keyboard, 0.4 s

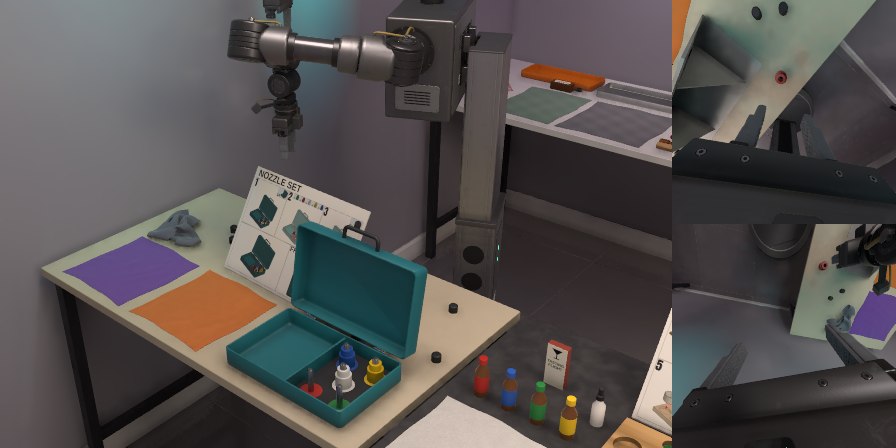R -177 678 2479, 0 100 0, -30 0 -95, 110. L -155 963 2255, 1 100 0, 30 0 95, 50. Base. Camera 1230, -1 47 88, 100 2 0

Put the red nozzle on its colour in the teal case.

L> f76 s4
